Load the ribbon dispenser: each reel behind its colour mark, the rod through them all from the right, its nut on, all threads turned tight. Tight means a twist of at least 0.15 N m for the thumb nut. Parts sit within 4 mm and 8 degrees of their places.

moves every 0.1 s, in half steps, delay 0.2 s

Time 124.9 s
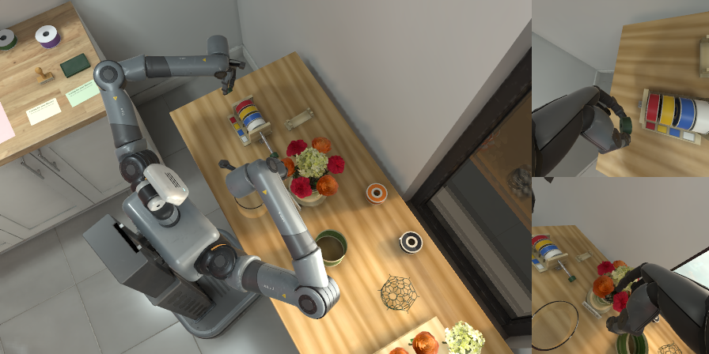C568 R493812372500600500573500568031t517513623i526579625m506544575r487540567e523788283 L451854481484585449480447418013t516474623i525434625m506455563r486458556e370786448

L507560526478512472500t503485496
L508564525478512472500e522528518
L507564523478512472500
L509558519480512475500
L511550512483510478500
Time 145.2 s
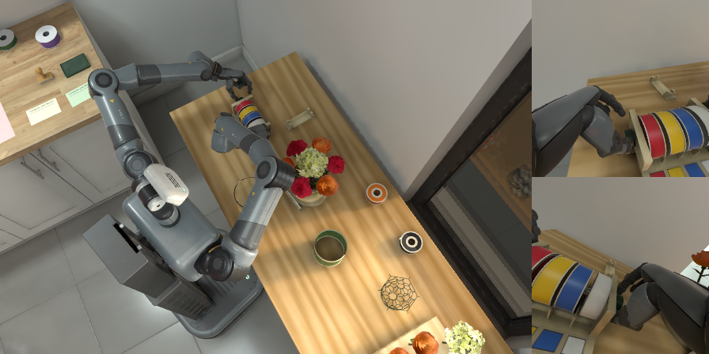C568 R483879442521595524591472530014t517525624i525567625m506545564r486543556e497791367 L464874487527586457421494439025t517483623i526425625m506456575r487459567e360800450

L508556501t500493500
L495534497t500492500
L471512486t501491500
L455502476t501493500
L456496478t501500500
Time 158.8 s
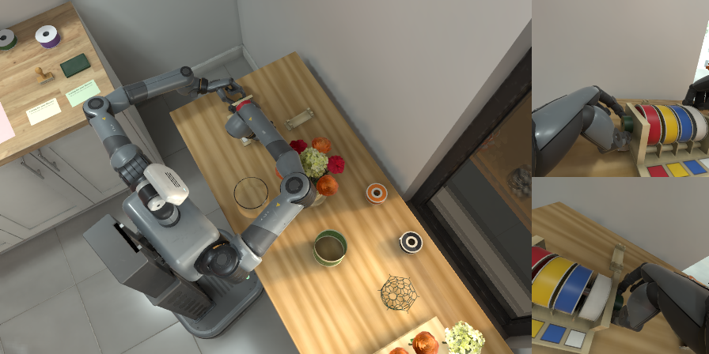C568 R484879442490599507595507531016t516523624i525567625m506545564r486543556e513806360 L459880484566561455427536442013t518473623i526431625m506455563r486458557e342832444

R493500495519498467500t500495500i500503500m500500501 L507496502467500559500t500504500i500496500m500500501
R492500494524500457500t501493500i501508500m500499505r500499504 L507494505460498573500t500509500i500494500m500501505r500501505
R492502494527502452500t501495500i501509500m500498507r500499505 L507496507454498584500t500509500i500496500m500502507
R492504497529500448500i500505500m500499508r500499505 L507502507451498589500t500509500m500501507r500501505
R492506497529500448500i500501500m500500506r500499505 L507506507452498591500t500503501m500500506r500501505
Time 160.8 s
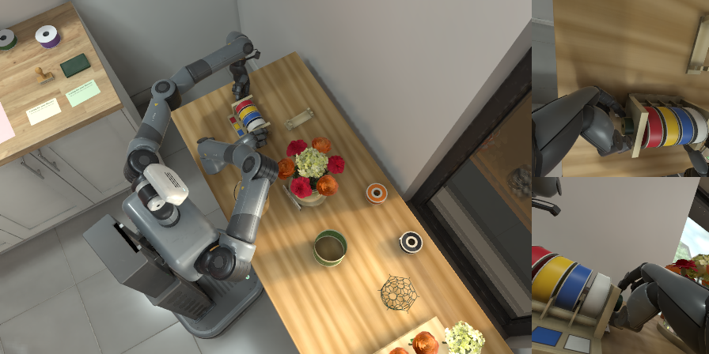C568 R483879441562562548564425515017t517523624i526570625m506544575r487540567e485806377 L460880484480530407483405474017t517478623i525432625m506456575r487460567e401830459

Rt502521493i499479492m500500497r500500497 Lt500492498i499510497m500500499r500500499
Rt503526491i498474490 Lt502481494i499520493m500500497r500500497
R500500500499500501500m500500497r500500497e493494501 L499500499500500497500t503472491i498526489
R500498500495500507500t503526491i498473490m500500497r500500497e495480497 L499498499508500485500m500500497r500500497
R501496499491500516500m500500497e503468492 L497496500516500473500t504472491i498526489m500500497r500500497
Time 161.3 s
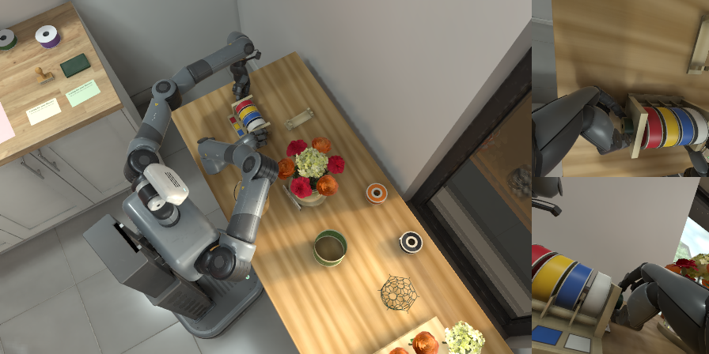C568 R483880441562562547564425515012t517527623i525568624m506544572r487540564e485806377 L460880484480530407483405473012t516475623i525435624m506456573r487460565e401830459

R503496500486500523500m500500497r500500497 L496496498524500460500m500500497r500500497
R503496500483500529500i498474490m500500497 L497496497528500451500t503473491m500500497r500500497
R504496502480500534500 L497496497535500440500m500500497r500500497e376484487
R504494502476500540500t504527490i498475490m500500497r500501497 L496496496540500430500t501474492m500500497
R506492500475500544500 L495496494544500423500t501475492m500500497r500499497
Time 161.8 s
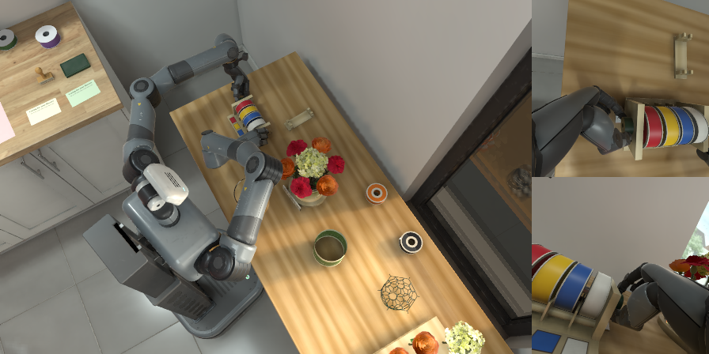C568 R483880441549577540577440522012t516527623i525566624m506544567r487540560e488800374 L460880484493551414455422457012t518474623i525435625m506456568r487460560e383829460

R506490500475500547500 L495498494546500419500t499476492i498526489m500500497e385466455
R504488499475498547500i498478491m500501498r500501499 L495500491544500420500
R503486500476498545500 L495500491541500423500t498476493m500499498r500499499
R504482502479498540500t504524492i498479492r500502499 L498496494538500431500i498528488r500498499e448518471
R504480499484500533500 L498492494533500441500i498526489e455562470
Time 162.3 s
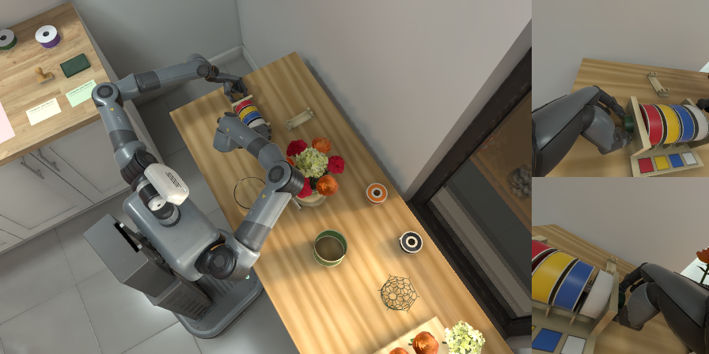C568 R484881442514597519593480531009t516528623i525563623m506544564r487542557e504799365 L459881484535570438422486440010t517472622i525434625m506456564r487459557e353822451

R504480499487500528500 L499490493528500451500t502478493i498525490e461594468
R503480497490500522500t504523493i499484494 L495484494521500460500t504483495i498522491e468600464
R504478496496500514500t504521494i499487495 L493482493513500475500t504487496i498518493e483568475
R503478497t503518495i499489496 L492482494t504489497i499516494
R502478496t503517495i499490496 Lt503492498i499514495
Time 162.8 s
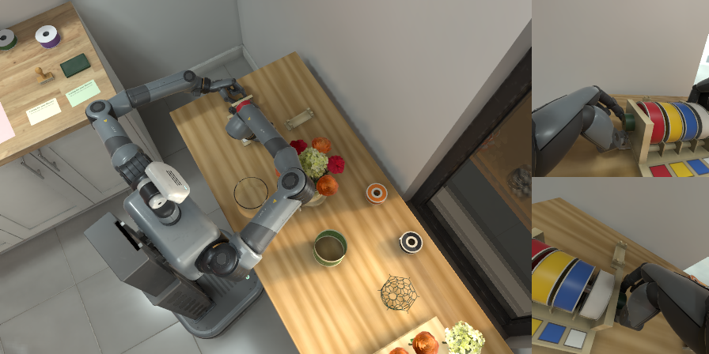C568 R484882442489599505595509531009t515527623i525560623m506545563r486543556e511803360 L460883485565562455426534442006t515468622i525437625m506455563r486457556e342837443

Rt503516496i499491497 Lt503494498i499512495
Rt503514496i499492497 Lt503494498i499510496
Lt503495499i499508497
Lt503493498i499510497
L495488494t504488497i499514495
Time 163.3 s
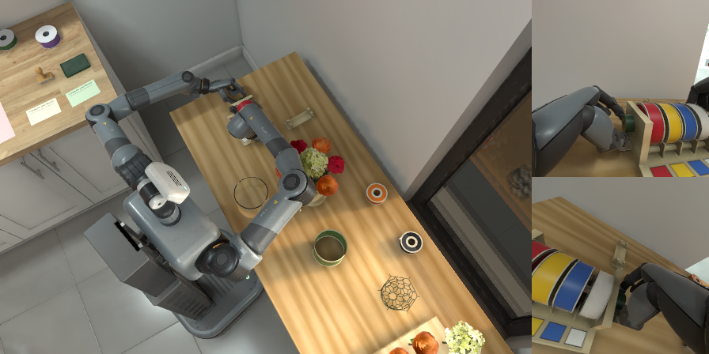C568 R484881442488599505594510532010t515527623i525562624m506545563r486543556e512803360 L460882485566561456427537442009t514471622i525436625m506455563r486457556e341841442

R503482497t503515496i499489496 Li499515495
Lt505485496i499518494
Rt502512497i499491497 L496488496t504489497i499513496
Rt501504499i500497499 Lt501497499i500504499
Rt500499500i500501500 L495488494t500501500i500499500
Rt500499500i500501500 Lt500501500i500498500
Rt501500500i500501500 Lt501501500i500498500
Rt501500499i500500499 Lt501501500i500499500
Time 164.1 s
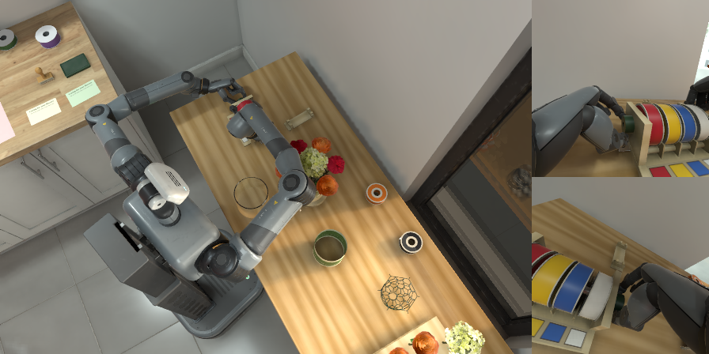C568 R484880442488599506594510532015t514524624i525565624m506545563r486543556e512803360 L460881484566561456428537442011t513473623i525434625m506455563r486457556e341841442

Rt501496499i500504499m500500502r500499502 Lt502505500i500496499m500500502r500501502
Rt502491499i501511500m500499506r500498505 Lt504511500i501490499m500501505r500501505
Rt502491500i501512501m500498507r500497506 Lt505513500m500500506r500501505
Rt501495500i500507501m500499507r500498507 Lt503507500i501494500m500500506r500501505
Rt500499500i500501500m500500506r500499505 Li500499500m500500506r500501505
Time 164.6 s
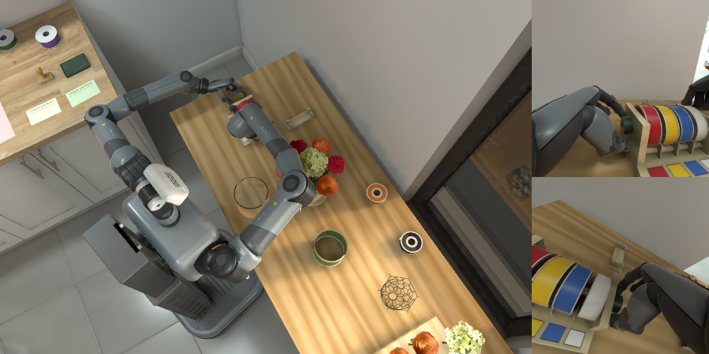C568 R484879442488599506594510531025t516518623i526574624m506544567r487542559e512802360 L459880484566561456427537442023t515481623i526426625m506456566r487458559e341841441

Ri500499500r500500504 Lt500499501m500501505r500501504
Lr500501504
Lm500500502
Lm500500501
hold
Rm500500501
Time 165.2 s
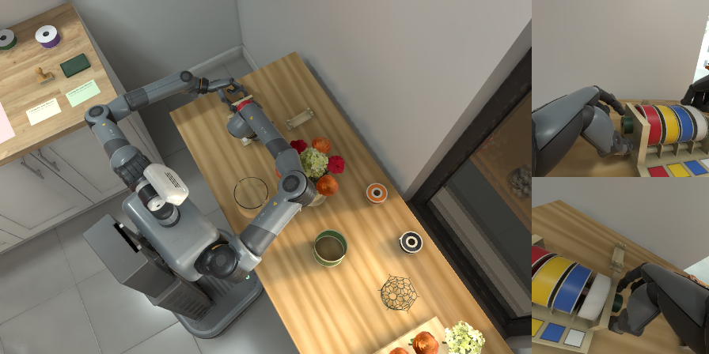C568 R484879442488599506594510531029t516515623i526577625m506544574r487540566e512802360 L459880484566561456427537442029t517485624i526423625m506456575r487460567e341841442

hold
hold
L501498499
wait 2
R506480492t500497500i500503500 L493490507t500503499i500497500e495506494
R512460484t500492500i501509500 L484482515t501510499i501491500e495516491
R514442477t500489500i501511500 L476474521t500512500i501489501e492510491
R514430477 L476464524e493506493
R515416478 L477450526i500496500e495494497
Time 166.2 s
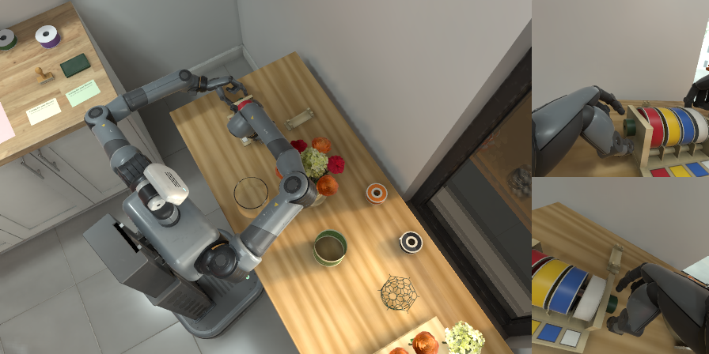C568 R485875440488599506594510531033t516512623i527580625m506544575r487540566e514800357 L458878486566561456427537443033t517488623i527420625m506456575r487460567e340842441

R514406477 L479438524t500501500e497492500
R511396477i500501500 L480428523e496484501
R510398478 L483420520
R506434486 L488412519
L491414516
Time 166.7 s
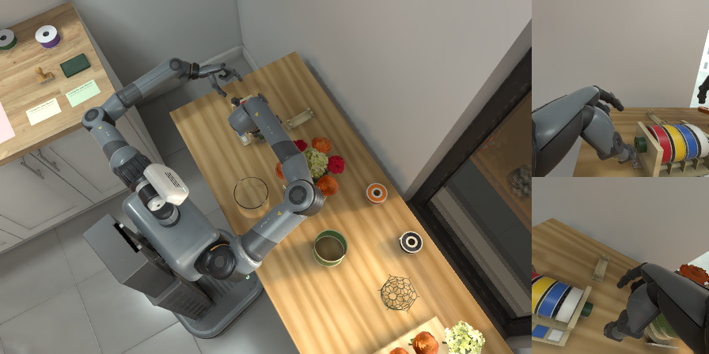C568 R489852434488599506594509531046t516503623i527588625m506544575r487540566e517790348 L452865492566561456427537442046t517497624i527411625m506456575r487460567e339841440

L495446510
hold
hold
L500500500
hold
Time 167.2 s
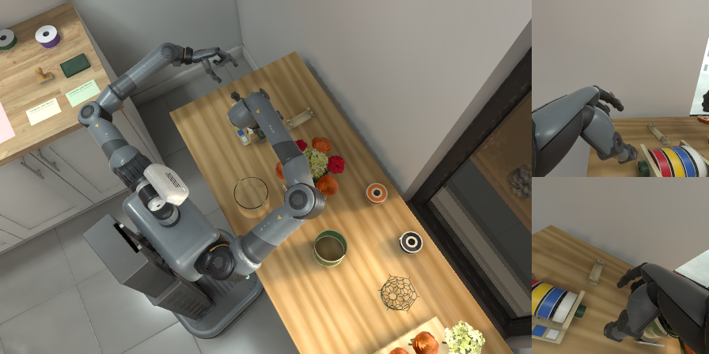C568 R490844432488599506594510531046t516503623i527589625m506544575r487540566e517787345 L450848496566561456427537442046t517497624i527411625m506456575r487460567e338834441

hold
hold
hold
hold
hold
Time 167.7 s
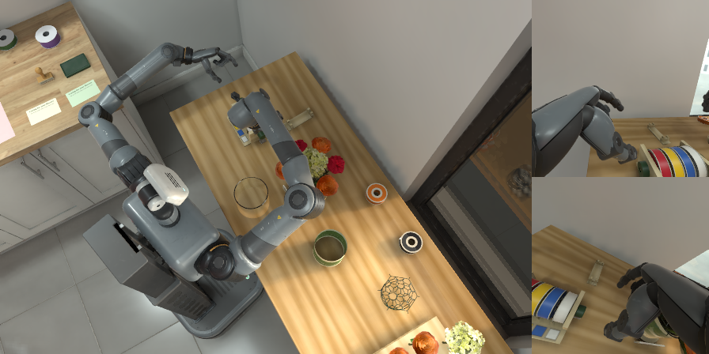C568 R490844432488599506594510531046t516503623i527589625m506544575r487540566e517787345 L450848496566561456427537442046t517497624i527411625m506456575r487460567e339835441

hold
hold
hold
hold
hold
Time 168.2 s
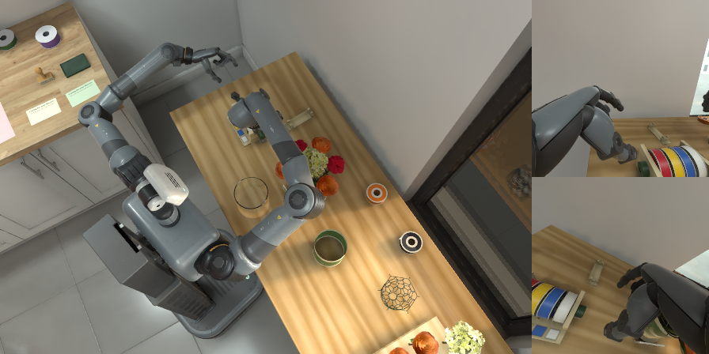C568 R490844432488599506594510531046t516503623i527589625m506544575r487540566e517787345 L450848496566561456427537442046t517497624i527411625m506456575r487460567e339835441

done
